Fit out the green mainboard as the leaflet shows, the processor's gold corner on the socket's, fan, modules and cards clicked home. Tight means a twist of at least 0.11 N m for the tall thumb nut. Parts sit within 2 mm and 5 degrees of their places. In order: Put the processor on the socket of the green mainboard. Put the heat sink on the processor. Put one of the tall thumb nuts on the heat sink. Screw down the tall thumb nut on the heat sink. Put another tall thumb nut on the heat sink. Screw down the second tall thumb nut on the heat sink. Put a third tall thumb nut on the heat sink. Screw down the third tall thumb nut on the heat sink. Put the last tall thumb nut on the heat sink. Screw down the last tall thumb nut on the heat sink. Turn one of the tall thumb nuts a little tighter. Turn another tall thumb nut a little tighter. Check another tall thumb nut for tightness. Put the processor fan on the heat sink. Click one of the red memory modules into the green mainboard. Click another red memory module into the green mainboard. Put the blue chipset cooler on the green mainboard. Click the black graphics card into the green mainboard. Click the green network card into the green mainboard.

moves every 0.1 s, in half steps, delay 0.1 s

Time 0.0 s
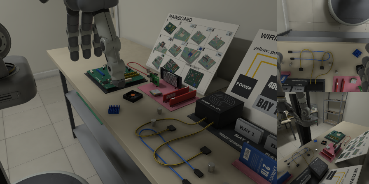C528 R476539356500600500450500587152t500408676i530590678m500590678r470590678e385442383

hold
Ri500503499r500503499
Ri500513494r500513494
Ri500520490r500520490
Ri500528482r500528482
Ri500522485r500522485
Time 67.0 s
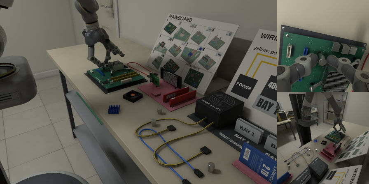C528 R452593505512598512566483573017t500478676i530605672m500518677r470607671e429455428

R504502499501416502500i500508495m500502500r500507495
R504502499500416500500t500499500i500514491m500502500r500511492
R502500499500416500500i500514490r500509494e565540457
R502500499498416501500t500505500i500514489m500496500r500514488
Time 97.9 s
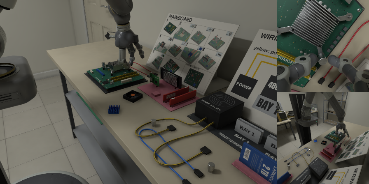C528 R486594497507599516535483592020t500477676i530596676m500520678r470596675e435459429

R504500501501412502500t500502500i500529481m500499500r500528481
R502500499500412500500t500505500m500495500r500527482
R502500499500410500500
R503500501501424502500t500502500m500499500
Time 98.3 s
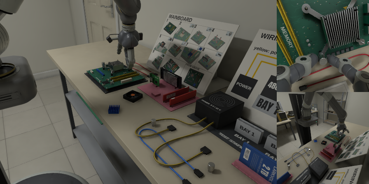C528 R486594497495599516468483593016t500479676i530621660m500518678r470621660e445464421

R503502501501458502500t500503499i500501499m500496499r500501500
R500500500500500500500t500506498i500496503m500491497r500495505
R497500499500548500500t500506497i500491507m500490496r500493506
R497500499500580500500t500507497m500490496r500493506
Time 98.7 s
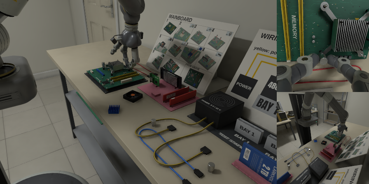C528 R486594497491598515452483586012t500481676i530622660m500516678r470622659e450468419

R497498499500590500500t500507498i500492506r500492506
R496498501500588500500i500492506r500492506
R496498501500586500500i500492505r500492506
R498498501500588500500i500492505r500492505
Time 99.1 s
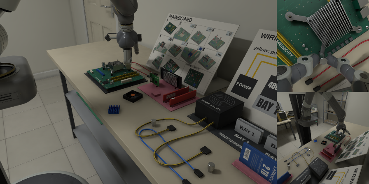C528 R486594496502599517517483597011t500481676i530612667m500516677r470613667e441461424

R497498503499588498500i500492505r500493504
R497500503499586498500i500492505e460490542
R499498503500586500500i500492505r500494503
R499498504500570500500t500504498i500497501m500495498r500498501
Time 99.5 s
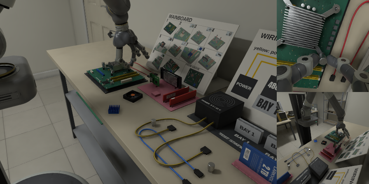C528 R485594496512599511575483564011t500481676i530602673m500516677r470605672e431458433

R499500504499538498500t500501500i500504497m500499500r500502499
R501498502499496498500t500499500m500502500
R503500501500450500500t500498500m500503500
R502500499500420500500t500496500m500504500
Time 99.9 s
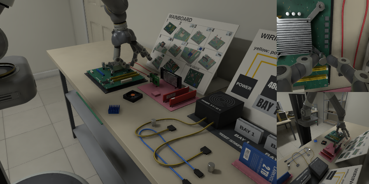C528 R485593497514599509584483552014t500479676i530604671m500517678r470605671e427458437

R504500499500410500500
R502502499500410500500i500501500m500502500
R502502499501412502500i500508496m500501500r500507495
R504500499501412502500i500512492m500501500r500513491
